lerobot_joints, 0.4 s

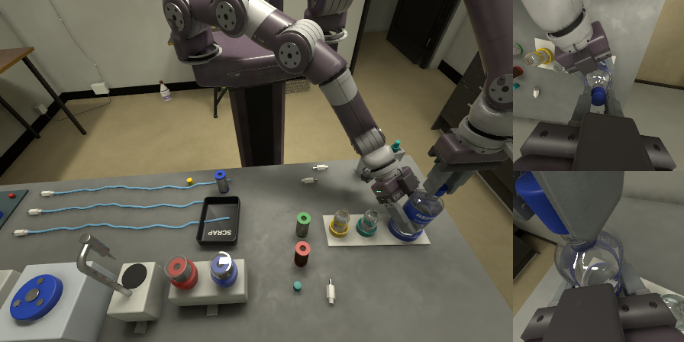R joints -47 84 14 42 54 -24 -39, 579 253 63, 76 32 -56, 40 -92 1, 62. L joints 7 51 14 66 1 49 162, 571 253 187, 1 -1 -100, 17 98 -1, 26. Torso joints 798. Base. Camera 793 -141 596, -66 7 -75, 19 98 -7
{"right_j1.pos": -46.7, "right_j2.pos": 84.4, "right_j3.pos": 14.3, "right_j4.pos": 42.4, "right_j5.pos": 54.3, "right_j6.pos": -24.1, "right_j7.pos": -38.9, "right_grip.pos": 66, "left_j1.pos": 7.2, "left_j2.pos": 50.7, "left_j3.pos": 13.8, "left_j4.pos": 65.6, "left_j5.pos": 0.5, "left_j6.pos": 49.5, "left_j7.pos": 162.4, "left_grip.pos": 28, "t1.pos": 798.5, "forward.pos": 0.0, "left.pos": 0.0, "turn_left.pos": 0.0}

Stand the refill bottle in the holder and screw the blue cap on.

{"right_j1.pos": -46.7, "right_j2.pos": 84.5, "right_j3.pos": 14.1, "right_j4.pos": 42.5, "right_j5.pos": 54.5, "right_j6.pos": -24.1, "right_j7.pos": -39.2, "right_grip.pos": 56, "left_j1.pos": 7.2, "left_j2.pos": 51.4, "left_j3.pos": 14.0, "left_j4.pos": 65.3, "left_j5.pos": 0.5, "left_j6.pos": 48.8, "left_j7.pos": 162.4, "left_grip.pos": 0, "t1.pos": 798.5, "forward.pos": 0.0, "left.pos": 0.2, "turn_left.pos": 0.0}
